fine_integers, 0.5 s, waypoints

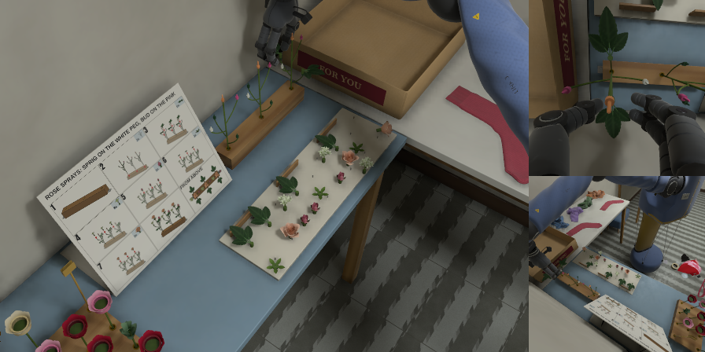R 264 -1208 173, 5 -4 -100, 84 54 2, 44, tips 0 -34 176, 15 33 178, -15 32 178. Base. Camera 730 -60 1183, -22 -58 -78, -94 35 0
26431,-120763,17331,14767,27015,-113,4365,0,-3373,17615,1517,3255,17817,-1517,3230,17808,0,0,0

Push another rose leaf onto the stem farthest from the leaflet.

27366,-119405,18531,14792,27081,-125,4332,0,-3384,17612,1517,3186,17813,-1517,3204,17798,-3,-1,-3
